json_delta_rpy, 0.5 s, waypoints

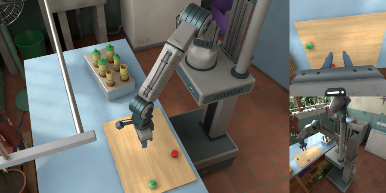R 503 342 922, -1 0 -100, 0 -100 0, 32. Base. Camera 712 947 1896, -23 -63 -74, -94 34 0

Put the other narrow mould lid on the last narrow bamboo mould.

{"arm": {"position": {"x": 9.9, "y": 141.0, "z": -48.1}, "rotation": {"roll": 0.3, "pitch": -0.2, "yaw": 0.1}}}
